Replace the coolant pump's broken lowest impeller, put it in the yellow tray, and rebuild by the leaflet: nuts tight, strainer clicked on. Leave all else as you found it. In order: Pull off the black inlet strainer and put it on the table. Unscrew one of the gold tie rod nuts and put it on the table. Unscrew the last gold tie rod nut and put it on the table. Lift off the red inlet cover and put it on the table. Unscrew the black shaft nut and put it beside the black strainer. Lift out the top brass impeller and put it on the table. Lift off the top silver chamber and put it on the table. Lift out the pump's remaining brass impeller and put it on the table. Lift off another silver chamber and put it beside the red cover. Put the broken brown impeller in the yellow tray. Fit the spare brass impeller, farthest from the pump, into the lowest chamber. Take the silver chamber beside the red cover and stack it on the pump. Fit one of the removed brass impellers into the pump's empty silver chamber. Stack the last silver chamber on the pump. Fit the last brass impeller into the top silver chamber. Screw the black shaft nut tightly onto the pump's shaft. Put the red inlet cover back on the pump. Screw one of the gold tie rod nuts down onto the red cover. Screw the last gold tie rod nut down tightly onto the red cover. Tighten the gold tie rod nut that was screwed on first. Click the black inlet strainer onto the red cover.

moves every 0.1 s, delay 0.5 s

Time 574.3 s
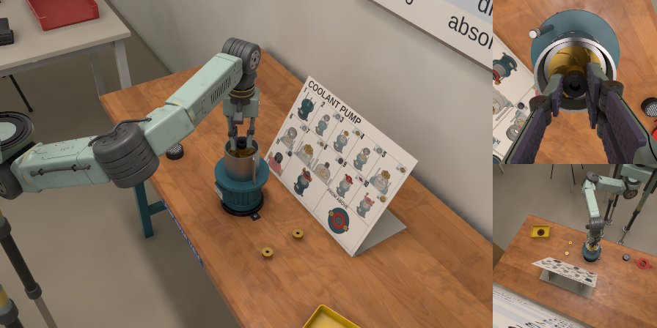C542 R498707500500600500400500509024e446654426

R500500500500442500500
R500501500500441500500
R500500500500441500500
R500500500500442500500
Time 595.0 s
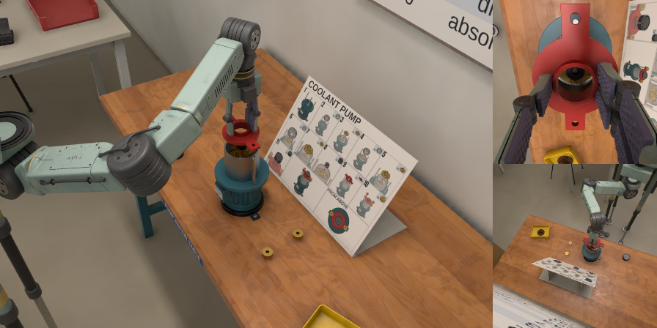C542 R498696500500600500586500551046e451662428

R500507499
R500508499
R500507500
R499508501
R499509500
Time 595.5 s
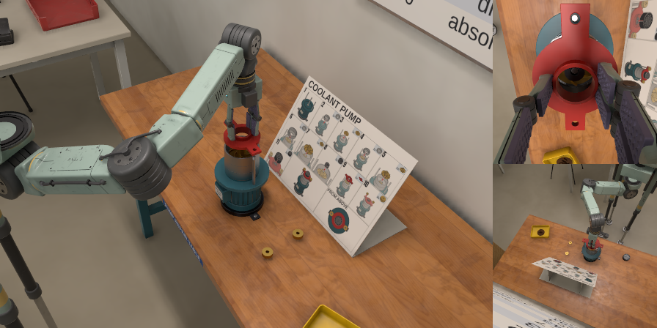C542 R498698500500600500586500551046e451663427

R500509500
R500508500
R500506500
hold
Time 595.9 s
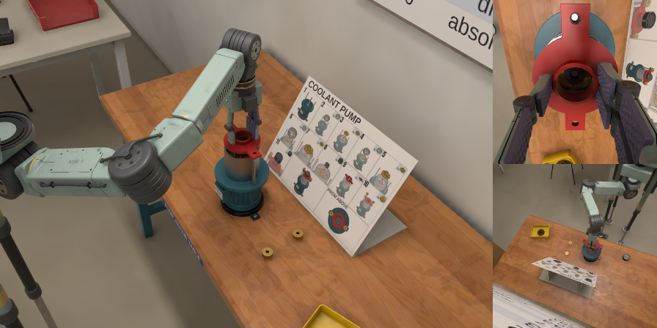C542 R498702500500600500586500551046e451665426

hold
R500504500
R500501501
hold
